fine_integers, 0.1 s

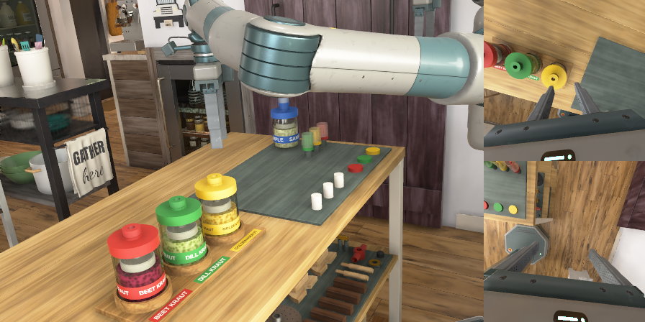R 348 -464 278, 0 0 -100, 0 -100 0, 128. L 571 390 226, 0 0 -100, 44 -90 1, 52. Base. Camera -35 1207 532, 53 -78 -34, -84 -53 -10
34783,-46403,27843,31412,-10,-37,12800,57104,39040,22577,30557,7081,58,5243,0,0,0

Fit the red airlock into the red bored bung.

34798,-46449,27784,31418,-9,-43,12800,57494,31340,23803,30476,7767,-24,5243,9,-3,-3
